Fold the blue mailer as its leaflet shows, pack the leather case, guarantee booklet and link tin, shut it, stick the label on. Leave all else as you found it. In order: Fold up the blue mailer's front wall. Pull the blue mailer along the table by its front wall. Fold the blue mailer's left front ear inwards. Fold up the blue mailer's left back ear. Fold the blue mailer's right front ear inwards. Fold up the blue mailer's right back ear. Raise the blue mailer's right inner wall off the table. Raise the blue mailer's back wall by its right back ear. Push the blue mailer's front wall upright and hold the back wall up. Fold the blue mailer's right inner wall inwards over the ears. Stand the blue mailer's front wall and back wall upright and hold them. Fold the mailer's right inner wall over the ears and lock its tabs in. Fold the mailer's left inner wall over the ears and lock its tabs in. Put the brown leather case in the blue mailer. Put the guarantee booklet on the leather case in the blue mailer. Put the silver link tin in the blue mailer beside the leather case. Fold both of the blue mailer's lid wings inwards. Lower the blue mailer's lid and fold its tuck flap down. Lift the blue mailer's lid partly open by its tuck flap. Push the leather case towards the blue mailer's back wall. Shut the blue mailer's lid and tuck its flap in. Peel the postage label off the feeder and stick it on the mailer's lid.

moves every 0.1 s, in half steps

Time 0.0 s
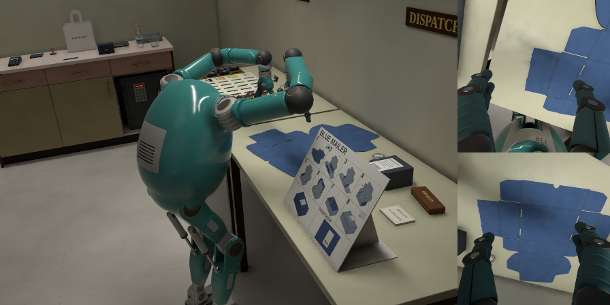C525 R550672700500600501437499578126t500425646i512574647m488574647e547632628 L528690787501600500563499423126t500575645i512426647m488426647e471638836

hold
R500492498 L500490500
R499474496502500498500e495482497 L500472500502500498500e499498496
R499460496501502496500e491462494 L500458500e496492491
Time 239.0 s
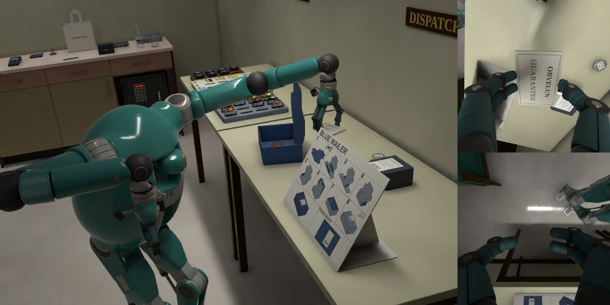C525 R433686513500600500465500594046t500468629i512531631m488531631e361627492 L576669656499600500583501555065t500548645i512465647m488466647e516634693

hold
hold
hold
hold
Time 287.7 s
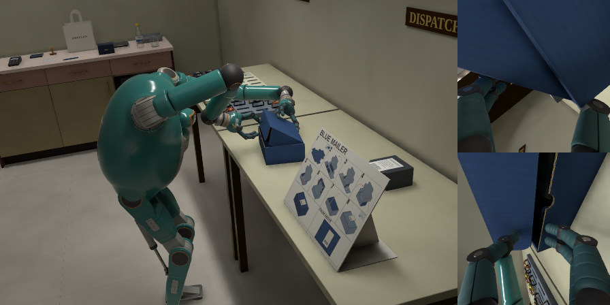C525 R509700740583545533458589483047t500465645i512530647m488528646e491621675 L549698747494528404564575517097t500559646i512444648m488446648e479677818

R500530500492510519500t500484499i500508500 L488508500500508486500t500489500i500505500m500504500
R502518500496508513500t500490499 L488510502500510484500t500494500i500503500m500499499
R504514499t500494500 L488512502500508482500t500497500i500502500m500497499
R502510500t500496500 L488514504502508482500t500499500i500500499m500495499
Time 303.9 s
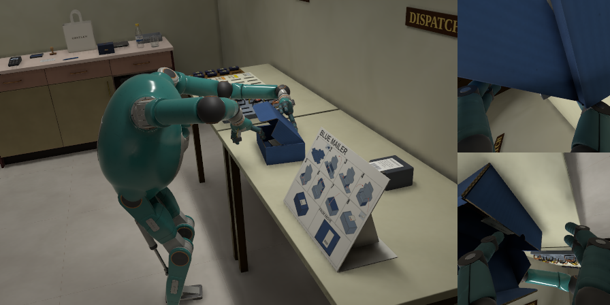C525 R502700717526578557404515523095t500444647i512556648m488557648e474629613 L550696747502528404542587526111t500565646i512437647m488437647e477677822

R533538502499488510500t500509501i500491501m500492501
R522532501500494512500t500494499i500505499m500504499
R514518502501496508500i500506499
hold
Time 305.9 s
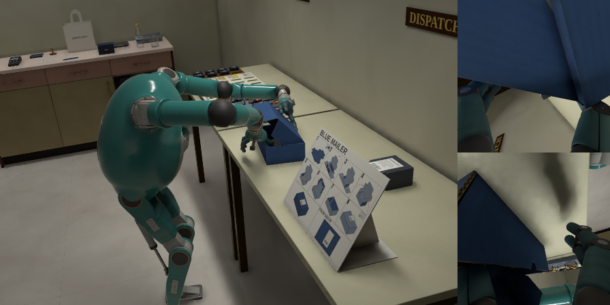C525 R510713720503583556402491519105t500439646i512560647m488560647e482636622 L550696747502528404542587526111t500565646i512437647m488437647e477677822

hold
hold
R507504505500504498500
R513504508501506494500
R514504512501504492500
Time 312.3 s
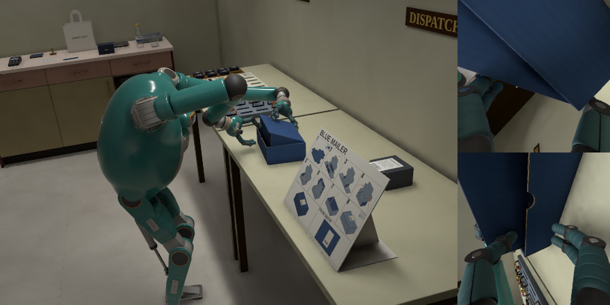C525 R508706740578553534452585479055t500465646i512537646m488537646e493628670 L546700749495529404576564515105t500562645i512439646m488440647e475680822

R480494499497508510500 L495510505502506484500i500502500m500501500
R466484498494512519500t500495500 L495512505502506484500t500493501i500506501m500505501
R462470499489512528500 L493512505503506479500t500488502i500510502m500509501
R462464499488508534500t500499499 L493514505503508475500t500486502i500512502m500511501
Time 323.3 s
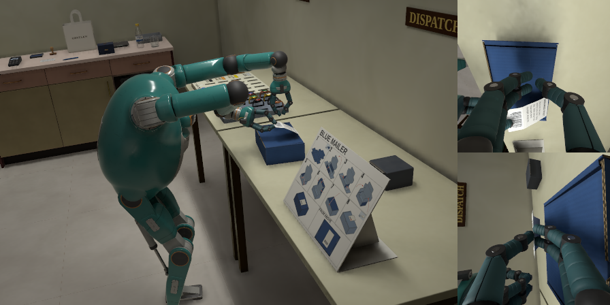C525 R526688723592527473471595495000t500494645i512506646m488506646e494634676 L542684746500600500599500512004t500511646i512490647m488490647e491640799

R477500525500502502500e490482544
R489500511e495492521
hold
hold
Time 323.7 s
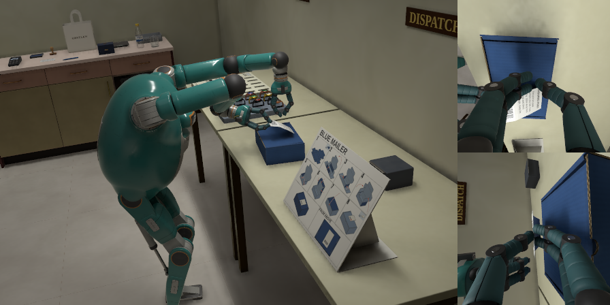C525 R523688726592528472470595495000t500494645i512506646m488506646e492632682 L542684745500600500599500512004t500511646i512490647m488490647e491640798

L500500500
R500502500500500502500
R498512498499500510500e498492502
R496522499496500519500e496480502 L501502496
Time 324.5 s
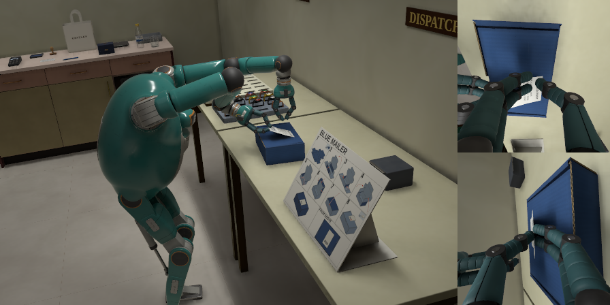C525 R522693726583547470449586492000t500494645i512506646m488506646e491624682 L544687737497600500599503512004t500511646i512490647m488490647e492641789

R502510500498500531500e496478488 L516524450499500504500
R502506502497500527500 L512524454499500504500
R502506500498500516500 L504538465
R502500500499500506500 L499542478500500500500
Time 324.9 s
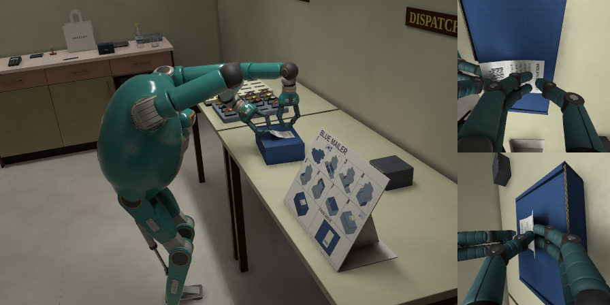C525 R523695726573560469434575490000t500494645i512506646m488506646e490621680 L546693728494600499599506512004t500511646i512490647m488490647e493643776

L497546490
L498534498
L500518500
L498514500500500502500
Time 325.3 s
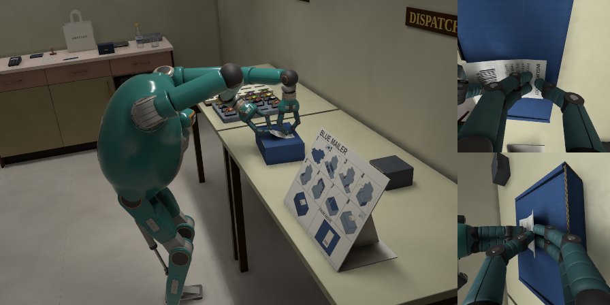C525 R522695726573561469434574490000t500494645i512507646m488506646e490621680 L546699726494600499599506512002t500509645i512490647m488490647e493647775

L498512500t500502501
Lt500503501
Rt500508497i500494498m500493497 Lt500503502
Rt500503499i500498499m500498499 Lt500504502m500500499
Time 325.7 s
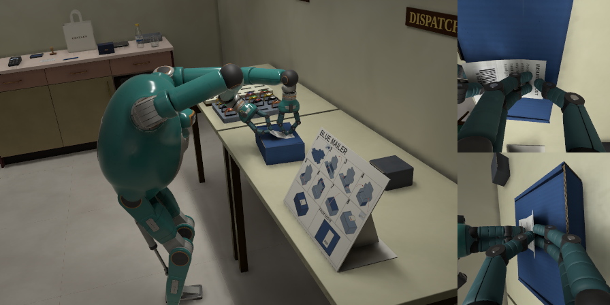C525 R522696726573561469434574490000t500493645i512507646m488506646e490621680 L546700726494600499599506512002t500509644i512490647m488491647e493647775

Rt500499500i500501500m500501500
Rt500498500i500502500m500502500 Lt500504503
Rt500496500i500503500m500503500 Lt500505503m500499500
Rt500496500i500505500m500504500
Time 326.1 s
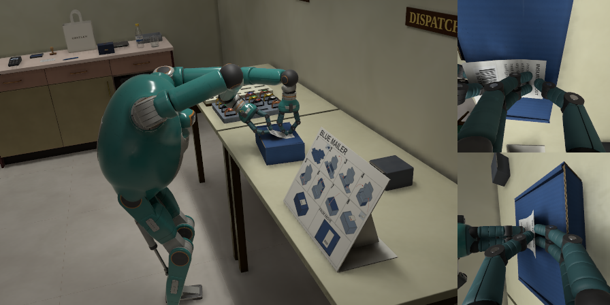C525 R522696726573561469434574490000t500491645i512509646m488509646e490621680 L546699726494600499599506512002t500509645i512490647m488490646e493647775

Rt500495500i500507500m500506500 Lt500506503
Rt500495500i500506500
Ri500505500
Lt500507503
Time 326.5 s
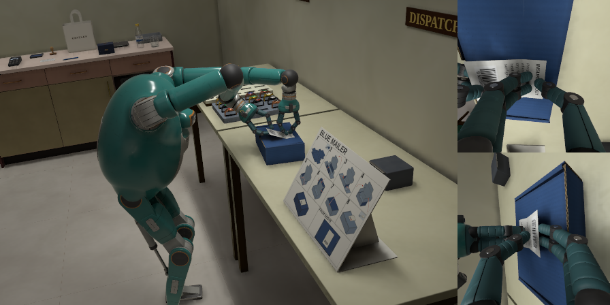C525 R523696726573561469434574490012t500485645i512516647m488514646e490621680 L546699726494600499599506512002t500509645i512490647m488490646e493647775

R498498500
R488498498500500502500
R473498495501500504500 Lt500507503
R467496494499500506500i500500499 Lt500509504
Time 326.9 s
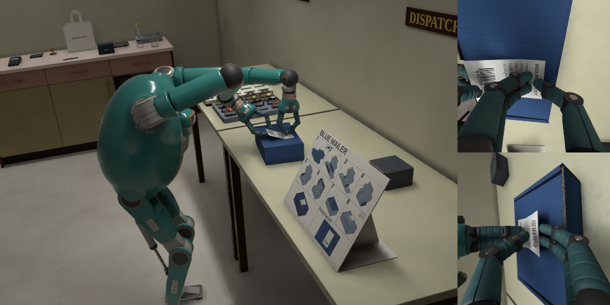C525 R520695726572562469433573490014t500485645i512517647m488515647e490621679 L546699726494600499599506512001t500508644i512490647m488490646e493647775

R469494496499500506500i500498500 Lt500510504
R471492498497500510500 Lt500510504
R471486498498500514500 Lt500510504
R471476496499500522500i500499500 Lt500511504
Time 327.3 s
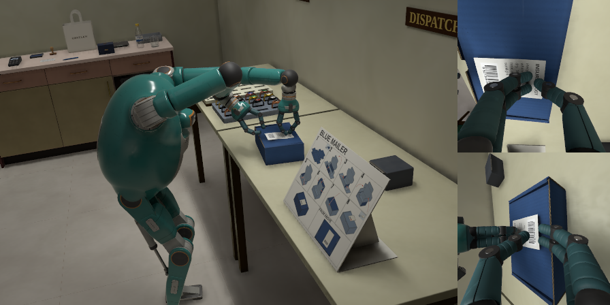C525 R514694725569565468429569488013t500485645i512515647m488514647e490619678 L546699726494600499599506512002t500509645i512490647m488490646e493647775

R475472497497500525500
R486480498498500516500 Lt500512504
R496494501499500506500
hold
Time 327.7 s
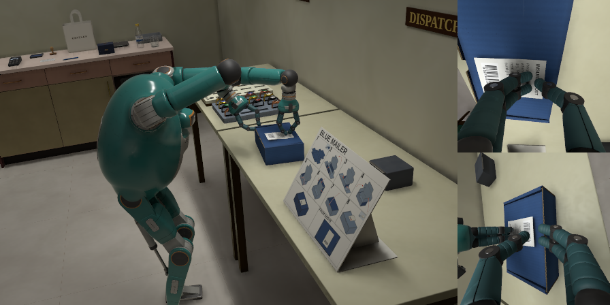C525 R509689724559573467420559487013t500485645i512515647m488514646e489616675 L546699726494600499599506512002t500510645i512490647m488490646e493647775

Lt500512504
hold
Lt500513505
R504502498
R506502497
hold
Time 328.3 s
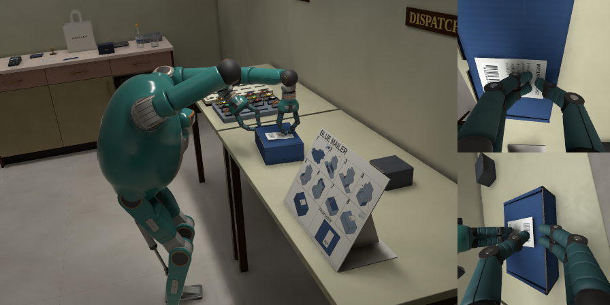C525 R509689724559573467420559487013t500485645i512515647m488514646e489616675 L546699726494600499599506512003t500510645i512490647m488490646e493647775

Lt500513504
hold
hold
R511490462508496515500t500491500i500509500m500509500 L502494502
R518478425518492530500t500482500i500517500m500517500 L496478501t500517504i500496500m500496500
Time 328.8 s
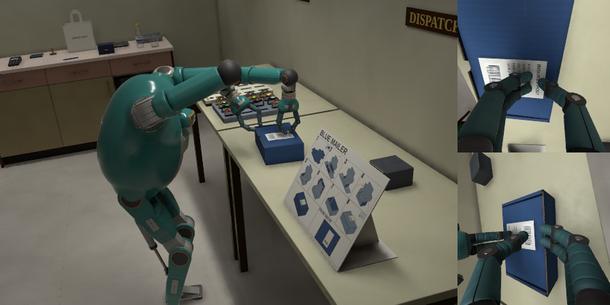C525 R510688719554579471416553488022t500480645i512519647m488519647e489615670 L546698727494600499599507512012t500519648i512490647m488490646e493647775

R522472406523490535500t500476500i500524500m500524500 L473476493t500517501i500492500m500492500
R518472409523488535500t500474500i500526500m500527500 L444486491t500501498e502498548
R519474411523488537500t500473500i500527500m500528500 L435506496t500493497e501508552
R519474413523490535500t500473500i500527500m500527500 L443520497
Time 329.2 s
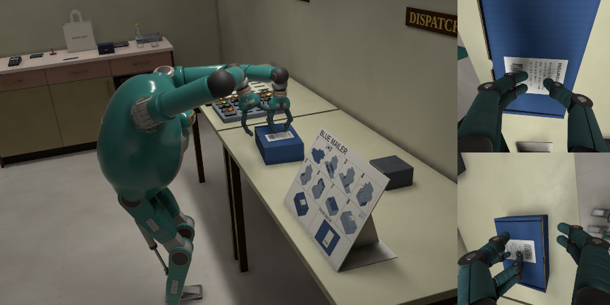C525 R514682700532594490406531488086t500448646i512551647m488551647e483615636 L535696725494600499599506512023t500523647i512483647m488482646e493646783

R520478419520490532500t500472499i500528499m500527499 L465532496500500500500
R517482429516492526500t500482500i500519499 L488530498499500496500t500498499
R512488450511494519500m500510499 L496520499502500488500
R506494471508496513500t500498500e483502476 L494516499504500481500
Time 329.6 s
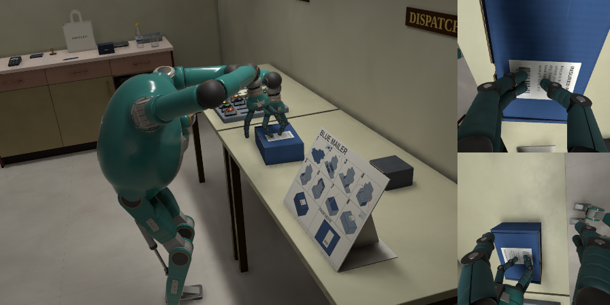C525 R517678688515599502402515485126t500425646i512574646m488574646e474618619 L532700725502600501599498512020t500519645i512482646m488482646e493649788

R504498487 L496514501500500488500
hold
Lt500497499i500501500m500501500
L502512500t500493497i500504499m500504499
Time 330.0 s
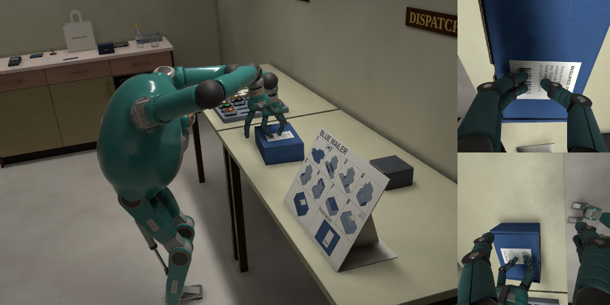C525 R517678687514599503402514485126t500425645i512574646m488574646e473618618 L531700725506600500599494512018t500519645i512484645m488483646e493649790

Lt500489496i500507498m500507498
Lt500491497
Lt500506503i500495503m500495503
R500500500 Li500492504m500492504
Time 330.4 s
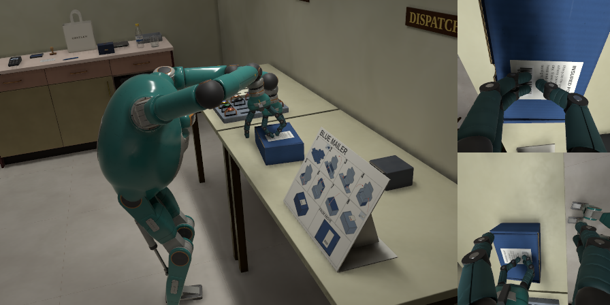C525 R517678687514599502402514485126t500425645i512574646m488574646e473618618 L531700724505600500599495512008t500513643i512488644m488488645e493649790

Li500490504m500491504
R500500500 Lt500506502i500490503m500491503
Lt500505502i500490504m500490503
Lt500505502i500490504m500490503
L499488506501500506500i500490504m500490503
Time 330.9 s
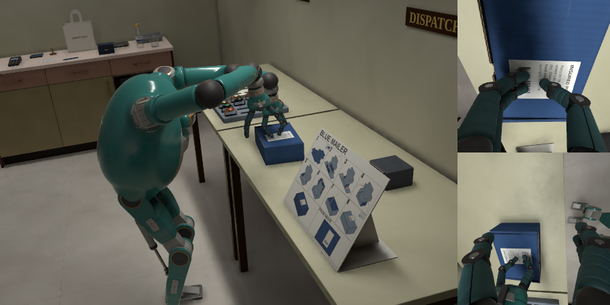C525 R517678687514599502402514485126t500425645i512574646m488574646e473618618 L532700724506600500599494512017t500518645i512485646m488484646e493649790

L498446512500500518500t500504501i500489503
L490422534498500516500t500508500i500488500m500491500
L474434566499500504500t500514499i500488498m500488498
L462460592501500494500t500520499i500483498m500483498
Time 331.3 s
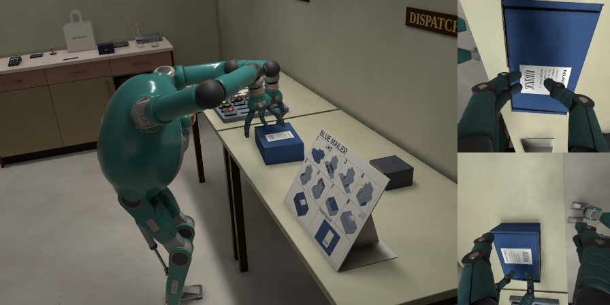C525 R517678686514599503402514485126t500425645i512574646m488574646e473618618 L529688732498600500599502512040t500528646i512470648m488471648e492644796

L458468598503500490500t500524499i500479499m500478499e472482611
L458472598502500488500t500526499i500475499m500475499
L456474596502500488500t500527500i500475500m500473500
R500500500 L458476592503500490500t500525500i500475499m500479500
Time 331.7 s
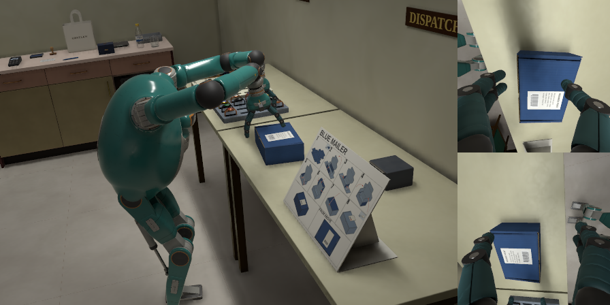C525 R517678687514599503402514485126t500425645i512574646m488574646e473618618 L520681754508600501599492513099t500559646i512442647m488443647e484640819

L464478581503500492500m500487500
L472482564501500494500m500491499
L483488541501500496500
L491496521502500498500
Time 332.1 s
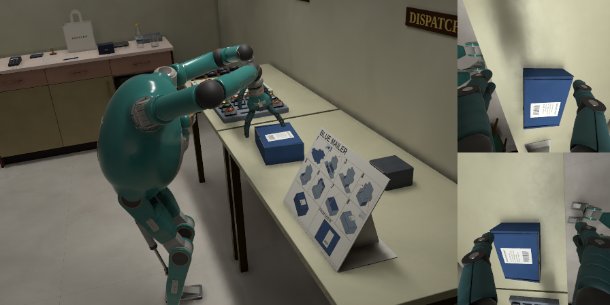C525 R517678687514599502402514485126t500425645i512574646m488574646e473618618 L514677768514599502598486513126t500575646i512426646m488427646e475638833

L497500508
L500500502
hold
hold
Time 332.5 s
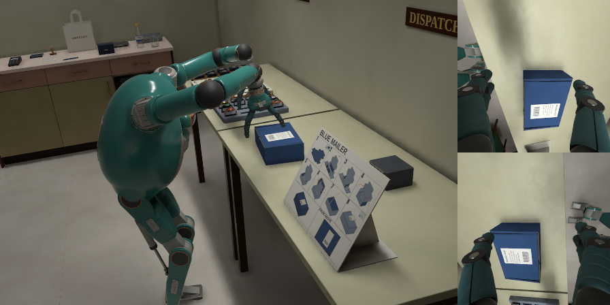C525 R517678687514599502402514485126t500425645i512574646m488574646e473618618 L513677769514599502598486512126t500575646i512426646m488426646e475638834

hold
hold
hold
hold
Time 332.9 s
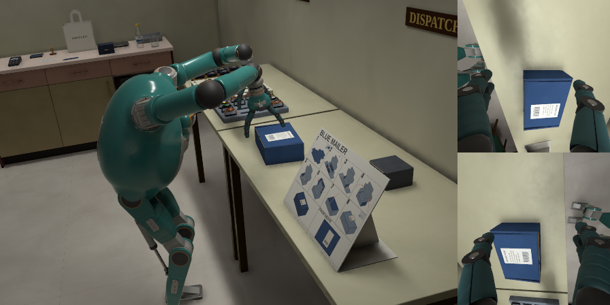C525 R517678687514599502402514485126t500425645i512574646m488574646e473618618 L513677769514599502598486512126t500575646i512426646m488426646e475638834

hold
hold
hold
hold
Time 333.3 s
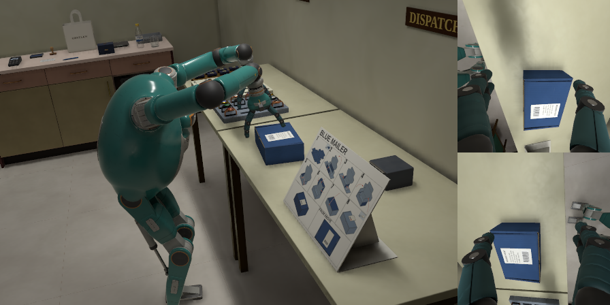C525 R517678687514599502402514485126t500425645i512574646m488574646e473618618 L513677769514599502598486512126t500575646i512426646m488426646e475638834

done
